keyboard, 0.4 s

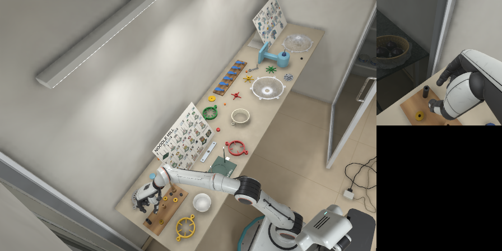R -441 1404 478, -3 93 -38, -99 2 12, 23, tips 21 35 176, 22 97 178, 9 62 105, -14 57 94, -31 55 84. Base. Camera 1527, -13 80 59, 99 16 0

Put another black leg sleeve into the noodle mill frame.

> a21 f41 s5 q1
